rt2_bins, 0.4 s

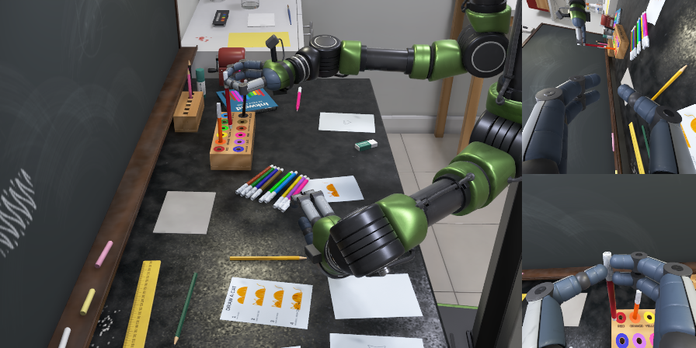R 581 -110 226, 98 14 -11, 14 -99 2, 3, tips 0 -10 129, 12 10 130, -12 10 130. L 376 262 157, 46 -87 -15, -13 10 -99, 22, tips 0 20 146, 12 -19 147, -12 -18 146. Base. Camera 326 1044 734, 13 -83 -54, -99 -14 -2

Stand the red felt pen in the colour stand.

0 145 123 95 131 122 78 255 128 128 128 128 128 128 128 128 128 128 128 128 128 128 128 211 128 128 128 128 128 128 128 128 128 128 128 128
